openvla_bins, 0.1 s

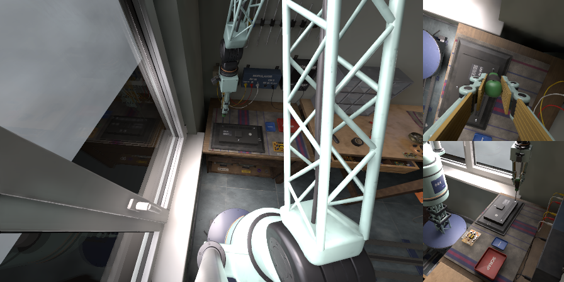R 83 -210 892, 0 54 84, -9 -84 54, 30. Camera 882, 0 -54 -84

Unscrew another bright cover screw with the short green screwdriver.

128 128 128 128 145 154 1
